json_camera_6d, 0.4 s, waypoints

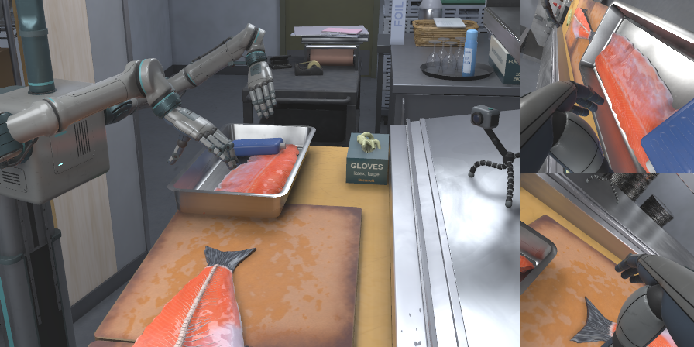R -124 -21 1438, 7 93 36, 95 5 -30, 93, tips 15 -27 114, 21 120 108, 4 121 112, -12 122 109, -29 116 87. L 16 -190 1950, 37 87 31, 14 -39 91, 93, tips 15 16 119, 21 -109 116, 3 -111 120, -13 -111 117, -28 -106 95. Camera 1626, -2 -93 -37
{"right": {"position": [-0.124, -0.021, 1.438], "rotation": [0.299, -0.361, 0.883, 0.952, 0.045, -0.303], "gripper": 0.093, "thumb": [0.015, -0.027, 0.114], "index": [0.021, 0.120, 0.108], "middle": [0.004, 0.121, 0.112], "ring": [-0.012, 0.122, 0.109], "little": [-0.029, 0.116, 0.087]}, "left": {"position": [0.016, -0.190, 1.950], "rotation": [-0.919, 0.293, 0.264, 0.139, -0.387, 0.912], "gripper": 0.093, "thumb": [0.015, 0.016, 0.119], "index": [0.021, -0.109, 0.116], "middle": [0.003, -0.111, 0.120], "ring": [-0.013, -0.111, 0.117], "little": [-0.028, -0.106, 0.095]}}

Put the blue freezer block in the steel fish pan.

{"right": {"position": [-0.124, -0.021, 1.438], "rotation": [0.299, -0.362, 0.883, 0.952, 0.045, -0.303], "gripper": 0.093, "thumb": [0.015, -0.028, 0.113], "index": [0.021, 0.120, 0.108], "middle": [0.004, 0.121, 0.113], "ring": [-0.012, 0.122, 0.109], "little": [-0.029, 0.116, 0.087]}, "left": {"position": [0.017, -0.191, 1.948], "rotation": [-0.918, 0.297, 0.264, 0.138, -0.386, 0.912], "gripper": 0.093, "thumb": [0.015, 0.015, 0.119], "index": [0.021, -0.109, 0.116], "middle": [0.004, -0.110, 0.120], "ring": [-0.013, -0.111, 0.117], "little": [-0.028, -0.106, 0.095]}}
